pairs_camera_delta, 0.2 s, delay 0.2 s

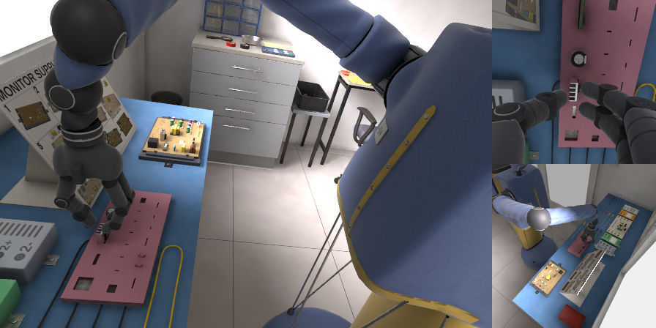R -286 107 606, -12 83 54, 99 8 10, 15, tips 0 -20 177, 15 18 178, -15 18 178. Camera 531, 17 -83 -53

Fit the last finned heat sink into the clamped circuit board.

position x=-1 y=+9 z=+5 rotation rx=-0.4 ry=-0.8 rz=+0.1 grip=-1 thumb thumb_x=+0 thumb_y=+0 thumb_z=+0 index index_x=+0 index_y=+0 index_z=+0 middle middle_x=+0 middle_y=+0 middle_z=+0
